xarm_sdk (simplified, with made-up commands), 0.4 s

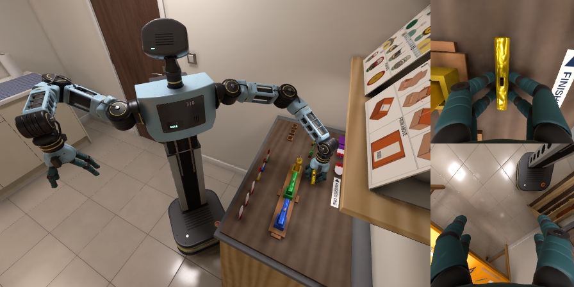R 224 -430 1196, 0 0 -100, 0 100 0, 112, tips 19 -66 131, 19 66 131, -19 66 131, -19 -66 131. L 398 579 889, 0 0 -100, 73 69 0, 16, tips 19 16 131, 19 -17 131, -19 -17 131, -19 16 131. Base. Camera 832 -119 1725, -71 26 -66, 37 93 -3
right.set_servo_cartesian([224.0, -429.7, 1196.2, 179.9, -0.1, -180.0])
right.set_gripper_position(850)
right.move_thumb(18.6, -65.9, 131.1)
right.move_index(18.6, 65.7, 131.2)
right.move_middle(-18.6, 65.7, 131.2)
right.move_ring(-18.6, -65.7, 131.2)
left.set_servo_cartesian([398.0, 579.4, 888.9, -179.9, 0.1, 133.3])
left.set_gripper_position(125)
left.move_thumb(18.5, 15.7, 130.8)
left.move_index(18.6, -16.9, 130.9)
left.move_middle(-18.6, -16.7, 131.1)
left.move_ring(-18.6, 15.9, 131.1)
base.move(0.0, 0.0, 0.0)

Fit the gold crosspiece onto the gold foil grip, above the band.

right.set_servo_cartesian([224.3, -429.4, 1196.3, 179.9, 0.0, -180.0])
right.move_thumb(18.6, -65.8, 131.2)
left.set_servo_cartesian([398.4, 579.0, 913.0, -179.8, 0.0, 133.0])
left.set_gripper_position(3)
left.move_thumb(18.5, 4.1, 125.7)
left.move_index(18.6, 1.2, 122.6)
left.move_middle(-18.6, 1.5, 122.8)
left.move_ring(-18.6, -2.5, 122.5)
base.move(-0.1, 0.0, 0.0)
